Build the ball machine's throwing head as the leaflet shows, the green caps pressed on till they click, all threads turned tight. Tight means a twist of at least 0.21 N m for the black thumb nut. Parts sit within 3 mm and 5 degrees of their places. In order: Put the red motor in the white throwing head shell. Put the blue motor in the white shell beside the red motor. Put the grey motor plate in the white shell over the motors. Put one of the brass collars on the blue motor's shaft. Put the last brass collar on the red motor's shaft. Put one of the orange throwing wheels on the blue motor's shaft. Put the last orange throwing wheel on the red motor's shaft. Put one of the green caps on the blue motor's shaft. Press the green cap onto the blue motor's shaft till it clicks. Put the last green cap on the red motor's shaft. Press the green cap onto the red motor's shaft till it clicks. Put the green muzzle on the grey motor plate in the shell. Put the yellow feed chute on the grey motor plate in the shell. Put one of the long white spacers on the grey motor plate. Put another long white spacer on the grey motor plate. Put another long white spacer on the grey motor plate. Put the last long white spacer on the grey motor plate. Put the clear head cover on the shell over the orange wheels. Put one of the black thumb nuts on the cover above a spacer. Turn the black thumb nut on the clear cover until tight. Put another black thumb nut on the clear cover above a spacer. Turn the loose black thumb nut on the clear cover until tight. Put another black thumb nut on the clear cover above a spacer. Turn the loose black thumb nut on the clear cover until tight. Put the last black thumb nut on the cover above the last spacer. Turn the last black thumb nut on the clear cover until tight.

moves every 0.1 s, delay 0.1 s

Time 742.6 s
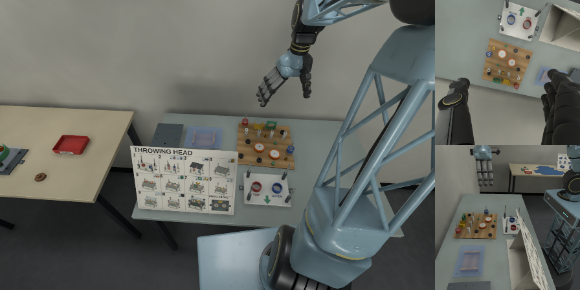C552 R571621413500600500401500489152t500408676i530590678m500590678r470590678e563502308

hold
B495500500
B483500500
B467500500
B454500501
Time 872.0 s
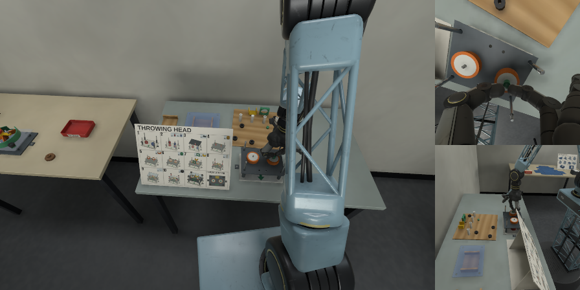C552 R573687389500600500596500527003t500483659i530624657m500509661r470625657e542518340

Rt500505499
R500500500500499500500t500504500m500499500
Rt500505500
R500500499500500500500t500500499m500498499
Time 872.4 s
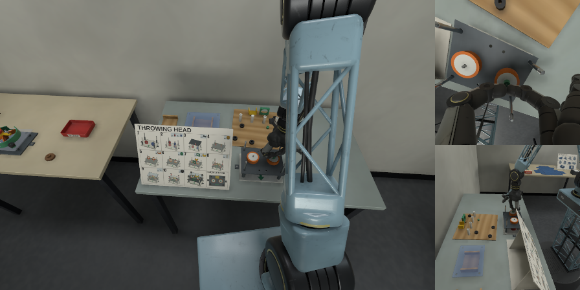C552 R573687389500600500596500528000t500487658i530624657m500508660r470625657e542518340

Rt500501499i500496503m500496498r500497502
R500501500t500501499i500494505r500495504
R500502500t500502499i500493506m500496498r500495504
R500503500i500493506r500492506
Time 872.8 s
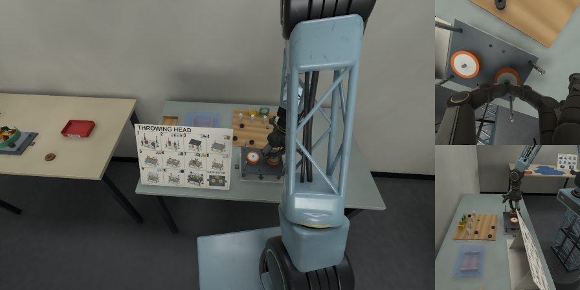C552 R573688389500600500596500527000t500487658i530619661m500507660r470620660e542518340

R500504500i500493505r500492506
R500504500i500496503r500492506
R500505500
R500507500t500509495i500498501m500485491r500498501
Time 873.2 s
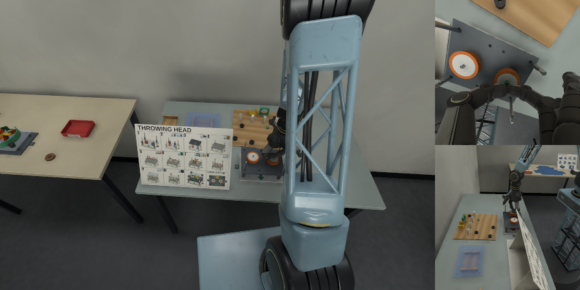C552 R573689389500600500596500527000t500488657i530613666m500507660r470613666e543519341

R500509500t500517489i500496502m500474481r500497502
R499511500t500521487i500494504m500468475r500494504
R499512500i500492505r500492505
R500513500t500519489i500492505m500469478r500492505
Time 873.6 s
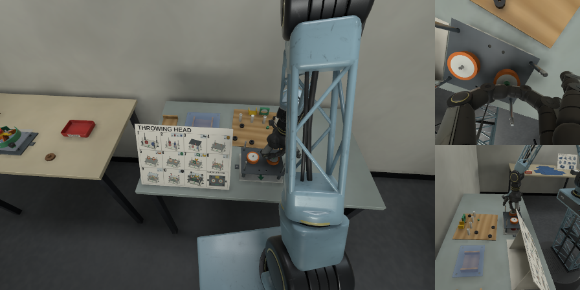C552 R573690389500600500596500527000t500490654i530609669m500506656r470608669e543519342

R500515499i500492505r500493504
R500516499i500493504m500469479r500494503
R500517499i500494503r500495502
R500518499r500496502
